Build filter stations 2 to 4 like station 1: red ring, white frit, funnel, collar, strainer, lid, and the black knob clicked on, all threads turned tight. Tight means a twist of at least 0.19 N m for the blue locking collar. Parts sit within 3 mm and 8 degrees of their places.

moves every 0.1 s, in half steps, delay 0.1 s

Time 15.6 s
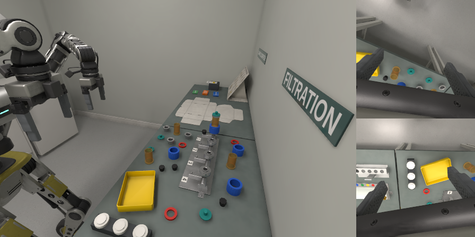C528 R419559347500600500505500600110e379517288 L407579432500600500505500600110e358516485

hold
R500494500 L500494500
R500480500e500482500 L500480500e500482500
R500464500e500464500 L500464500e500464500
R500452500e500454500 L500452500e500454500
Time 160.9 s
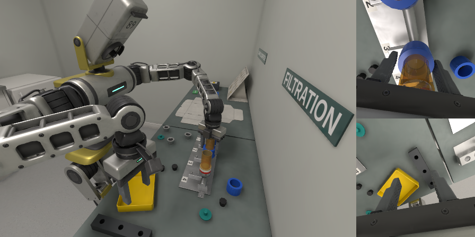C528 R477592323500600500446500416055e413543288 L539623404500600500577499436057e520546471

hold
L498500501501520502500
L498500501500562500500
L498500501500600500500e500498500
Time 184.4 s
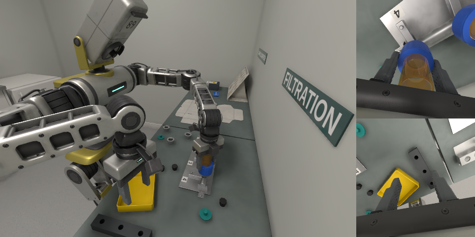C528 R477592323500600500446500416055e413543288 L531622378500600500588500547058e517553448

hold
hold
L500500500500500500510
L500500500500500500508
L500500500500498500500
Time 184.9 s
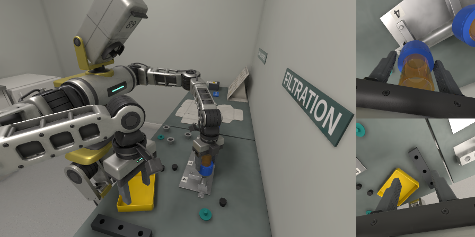C528 R477592323500600500446500416055e413543288 L531622378500600500588500548068e517553448

L499500503500466500500
L499500503500422500500
L499500503500394500500
L498500501500386500500
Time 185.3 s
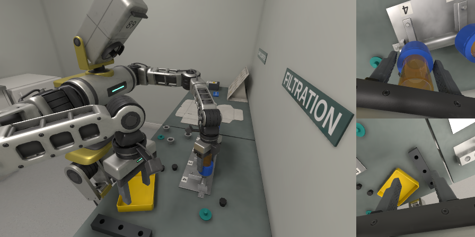C528 R477592323500600500446500416055e413543288 L530622378500600500565500576066e517553448

L500500500500384500500
L500500500500384500500
L500500500500386500500
L500500500500386500500
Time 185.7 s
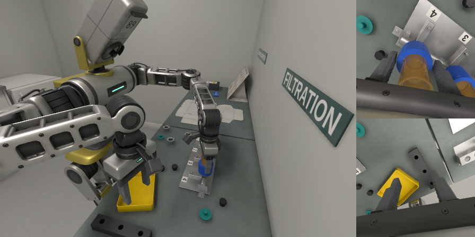C528 R477592323500600500446500416055e413543288 L530622379500600500486500599066e517552448

L500500500500386500500e498488496
L500500500500386500500
L500500500500384500500
L499500498500384500500
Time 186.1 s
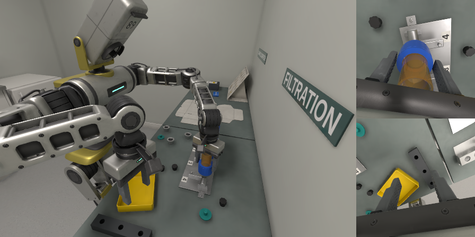C528 R476592323500600500446500416055e413543288 L530622379500600500417500556066e517550447

L500500500500386500500
L500500500500386500500
L500500500500386500500
L500500500500384500500
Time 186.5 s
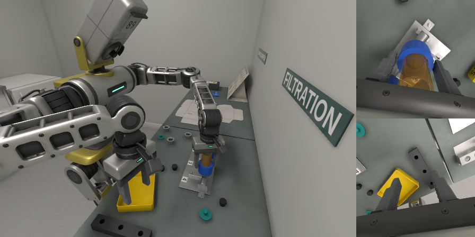C528 R477592323500600500446500416055e413543288 L530622379500600500403500476066e517550447

L500500500500384500500
L500500500500386500500
L500500500502386499500
L500500500502386499500
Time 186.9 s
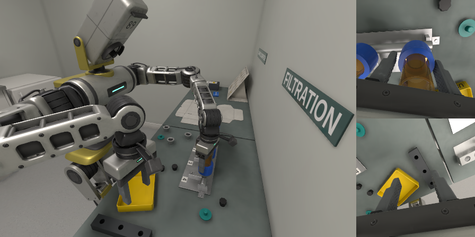C528 R477592323500600500446500416055e413543288 L530622379500600500453500412066e517549447

L500500500500386500500e498486496
L500500500500386500500
L500500500500408500500
L500500500500438500486
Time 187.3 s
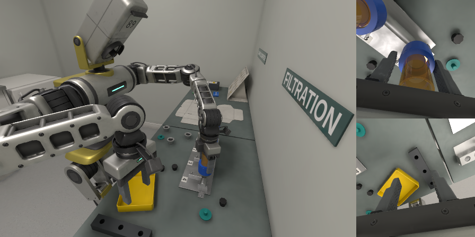C528 R477592323500600500446500416055e413542288 L530622379500600500532500405066e516546446

L500500500500468500500
L499500503502488499500
hold
L499500503500502500500
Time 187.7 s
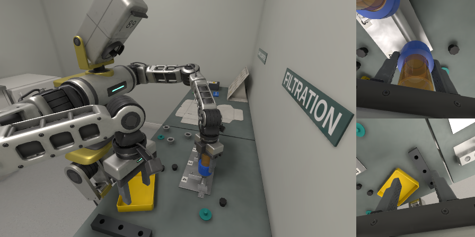C528 R477592323500600500446500416055e413542288 L530622378500600500551500414057e516546446

L499500503500540500500
L499500503500588500500
L499500503500616500500
L499500503500624500500
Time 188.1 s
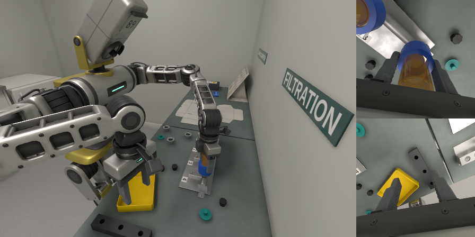C528 R477592323500600500446500416055e413542288 L530622378500600500514500401057e516547446

L499500503500626500500
L499500503500624500500
L499500503500624500500
L499500503500624500500
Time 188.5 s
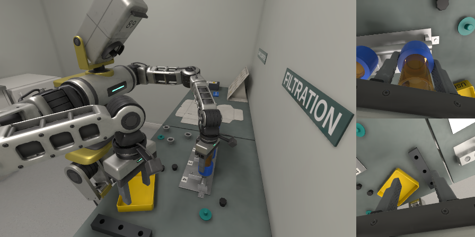C528 R477592323500600500446500416055e413542288 L530622378500600500424500435057e517549447

L499500503500626500500
L499500503500626500500
L499500503500624500500
L498500501500624500500
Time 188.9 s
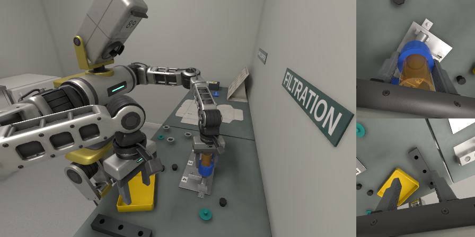C528 R477592323500600500446500416055e413542288 L530622378500600500400500507057e517551447

L498500501500624500500
L498500501500624500500e501500502
L498500501500626500500
L498500501500626500500
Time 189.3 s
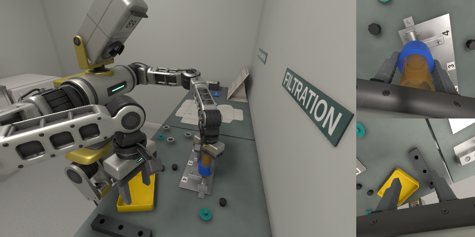C528 R477592323500600500446500416055e413542288 L531623378500600500442500582057e517552447

L498500501500624500500
L499500503500624500500
L497500504500626500500
L497500504500626500500
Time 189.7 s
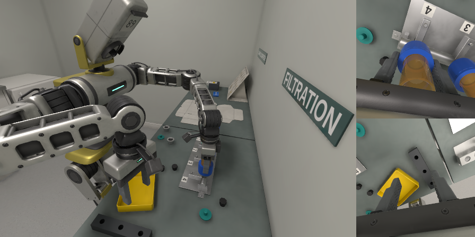C528 R477592323500600500446500416055e413542288 L531623378500600500538500592057e517553448

L497500504500624500500
L497500504500620500500
L497500504501584502500
L497500504501538502500
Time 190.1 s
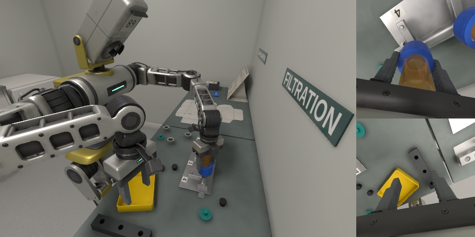C528 R477592323500600500446500416055e413542288 L531623378500600500590500543057e517553448

hold
hold
L500500500500500500500
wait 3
L500500500500500500510
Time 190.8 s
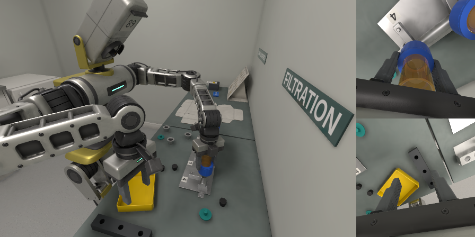C528 R477592323500600500446500416055e413542288 L531623378500600500593500536057e517554448

L499500503500502500509
hold
hold
hold
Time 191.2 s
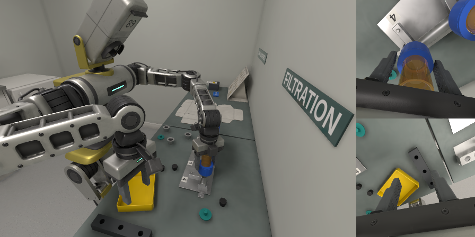C528 R477592323500600500446500416055e413542288 L530623379500600500594500535066e517554448

L498498501501472502500
L498498501501424502500
L500500500500392500500
L502500499500384500500
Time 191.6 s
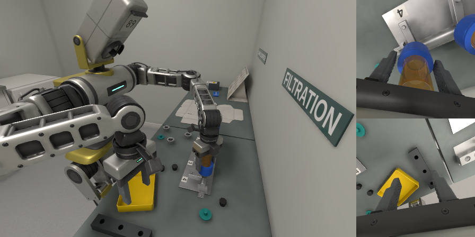C528 R477592323500600500446500416055e413542288 L530623379500600500576500565066e517554448

L500500500500384500500
L500500500500382500500
L500500500500382500500
L500500500500382500500
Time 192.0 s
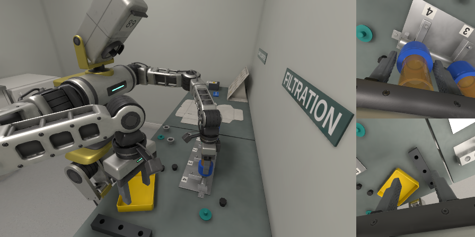C528 R477592323500600500446500416055e413542288 L530623379500600500490500599066e517553448

L500500500500382500500
L500500500500382500500e500492500
L500500500500382500500
L500500500500384500500
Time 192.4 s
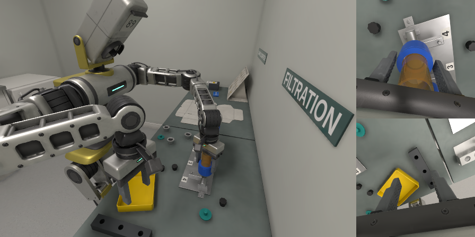C528 R477592323500600500446500416055e413542288 L530623379500600500424500566066e517553448

L500500500500384500500
L500500500500382500500
L500500500500382500500
L500500500500382500500
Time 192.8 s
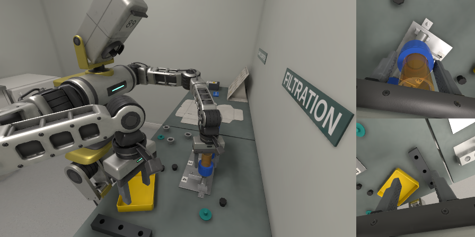C528 R477592323500600500446500416055e413542288 L530623379500600500401500486066e517552448

L500500500500382500500
Re500500500 L500500500500382500500e499490494
L500500500500382500500
L500500500500382500500
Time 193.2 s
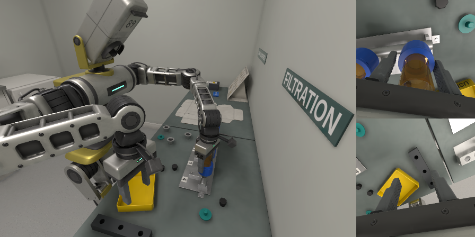C528 R477592323500600500446500416055e413542288 L530623379500600500446500416066e517551448

L498500501501382502500
L500500500501384502500
L500500500500402500500
L500500500500430500486
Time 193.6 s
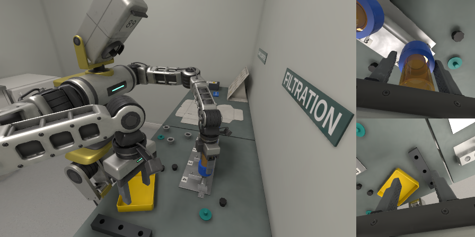C528 R477592323500600500446500416055e413542288 L530623379500600500527500404066e517550447

L500500500500460500500
hold
hold
hold
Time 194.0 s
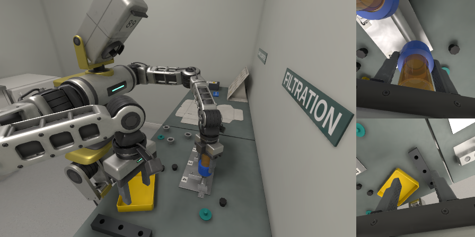C528 R477592323500600500446500416055e413542288 L530623378500600499550500413058e517549447

L499500503502532499494
L499500503502580499500
L499500503502612499500
L499500503502622499500
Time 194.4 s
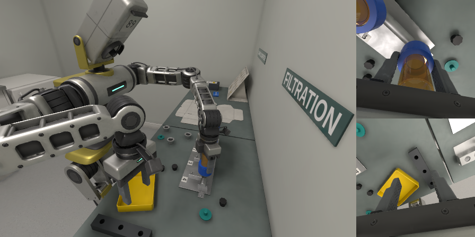C528 R477592323500600500446500416055e413542288 L530623378500600500516500401058e517550447

L499500503502624499500
L499500503502624499500
L499500503502624499500
L499500503502624499500
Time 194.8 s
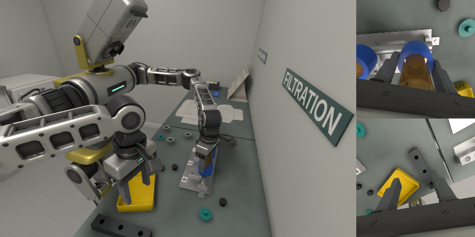C528 R477592323500600500446500416055e413542288 L530623378500600500434500425058e517551447

L499500503502624499500
L499500503500626500500
L499500503500626500500
L499500503500624500500e501496497
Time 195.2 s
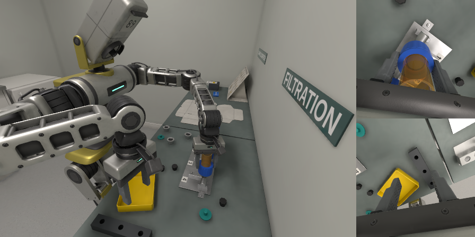C528 R477592323500600500446500416055e413542288 L530623378500600500400500504058e517553448

L498500501500624500500
L498500501500624500500
L498500501500624500500
L498500501500624500500
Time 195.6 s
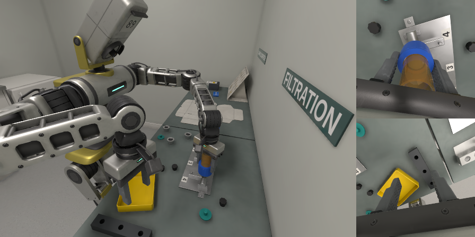C528 R477592323500600500446500416055e413542288 L531623378500600500440500580058e517553448

L499500503500624500500
L499500503500626500500
L498500501500626500500
L498500501500624500500
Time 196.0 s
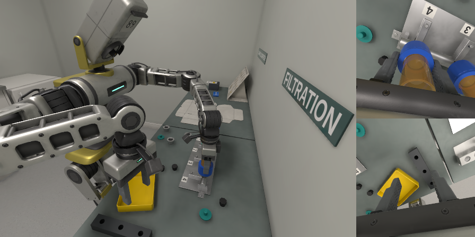C528 R477592323500600500446500416055e413542288 L531623378500600500535500594058e517554448

L498500501500624500500
L497500504498624501500
L497500504498594501500
L497500504500546500500
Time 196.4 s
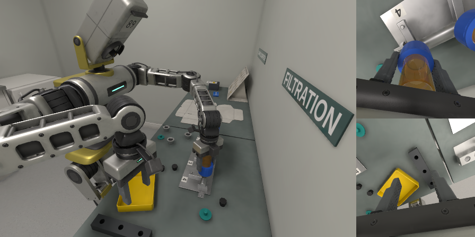C528 R477592323500600500446500416055e413542288 L531623378500600500592500540058e517555448

hold
L499500503501504502500
hold
hold
L497500504501500502510
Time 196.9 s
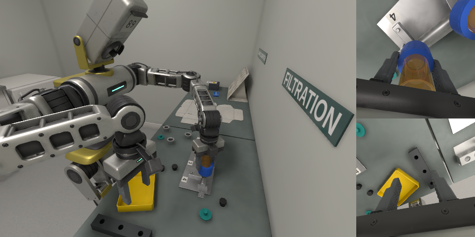C528 R477592323500600500446500416055e413542288 L531623378500600500594500535058e517555448

L497500504501500502508
hold
L500500500500472500500
L500500500500426500500
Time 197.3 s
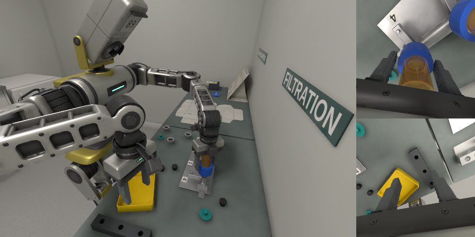C528 R477592323500600500446500416055e413542288 L530623379500600500594500535066e517555448

L500500500500394500500e500492496
L500500500500384500500
L499500498500384500500
L500500500500384500500
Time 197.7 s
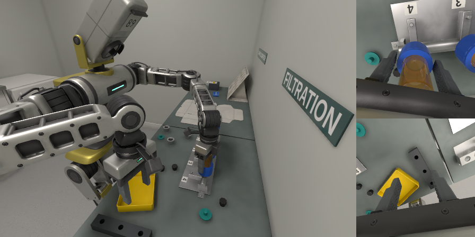C528 R477592323500600500446500416055e413542288 L530623379500600500552500585066e517553448

L500500500500382500500
L502500499500382500500
L500500500500384500500
L500500500500384500500
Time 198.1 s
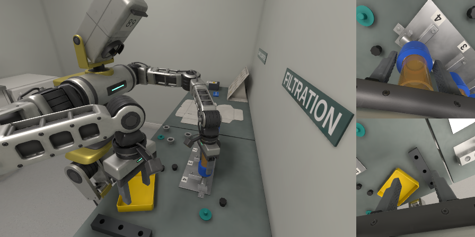C528 R476592323500600500446500416055e413542288 L530623378500600500470500595066e517553448

L500500500500382500500
L500500500500382500500
L500500500500382500500e500488500
L500500500500384500500
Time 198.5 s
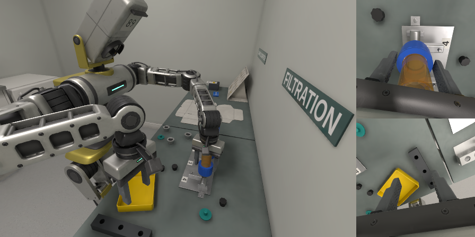C528 R477592323500600500446500416055e413542288 L530623378500600500408500540066e517553448

L500498500500384500500
L500500500500382500500
L500500500502382499500
L500500500502384499500
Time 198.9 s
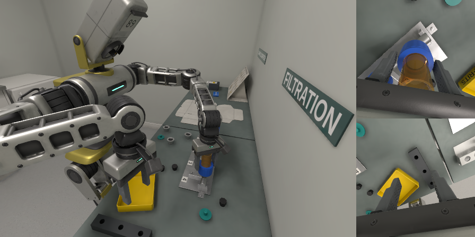C528 R477592323500600500446500416055e413542288 L530623379500600500410500457066e517551448

L500500500500384500500
L500500500500382500500
L500500500500382500500
L500498500500384500500
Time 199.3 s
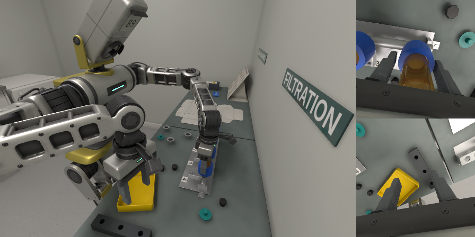C528 R477592323500600500446500416055e413542288 L530623379500600500473500404066e517551447

L500500500500402500500
L500500500500430500486
L500500500500462500500
L499500503502484499500
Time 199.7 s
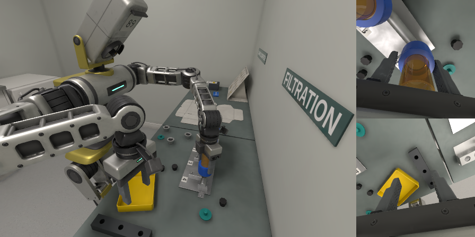C528 R477592323500600500446500416055e413542288 L530623378500600500545500411058e517550447

hold
hold
L499500503501532502500
L499500503501580502500
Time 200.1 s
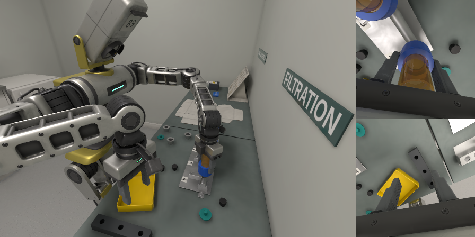C528 R477592323500600500446500416055e413542288 L530623378500600500548500412058e517550447

L499500503500614500500
L499500503502624499500
L499500503502624499500
L499500503500624500500
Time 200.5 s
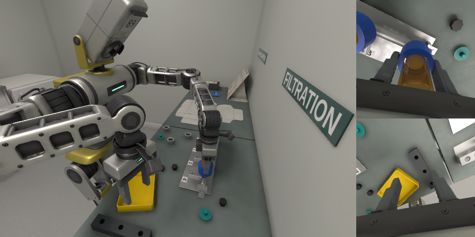C528 R477592323500600500446500416055e413542288 L530623378500600500481500402058e517551447

L499500503502624499500
L499500503502624499500
L499500503500624500500
L498500501500624500500e500496500
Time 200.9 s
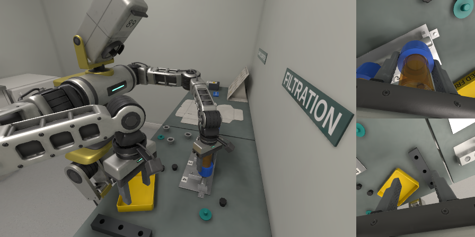C528 R477592323500600500446500416055e413542288 L530623378500600500411500454058e517553448

L498500501500624500500
L498500501500624500500
L498500501500624500500
L498500501500624500500
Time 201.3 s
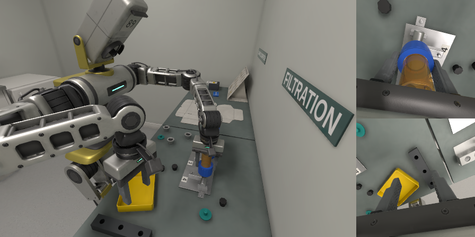C528 R477592323500600500446500416055e413542288 L531624378500600500408500540058e517553448

L498500501500624500500
L498500501500624500500
L498500501500624500500
L496500502500624500500
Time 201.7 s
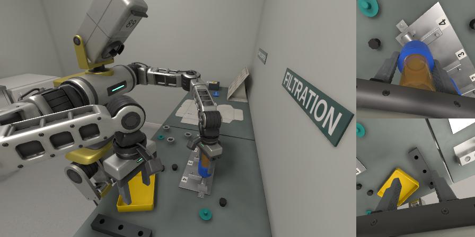C528 R477592323500600500446500416055e413542288 L531624378500600500473500596058e517554448

L496500502500604500500
L496500502500576500500
L496500502500556500500
L497500504500550500500
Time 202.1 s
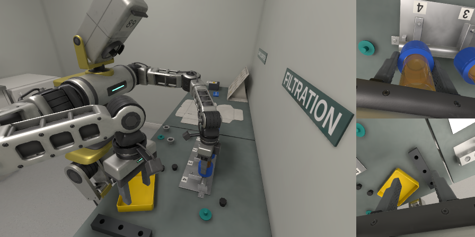C528 R477592323500600500446500416055e413542288 L531624378500600500545500590058e517554448

L497500504500548500500
L497498504501548502500
L497498504501550502500
L497498504501550502500
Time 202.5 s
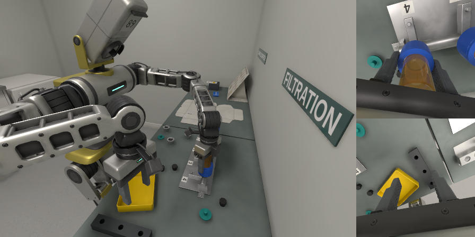C528 R477592323500600500446500416055e413542288 L531624378500600500574500567058e517555448

L499498503500540500500
L500500500
hold
hold
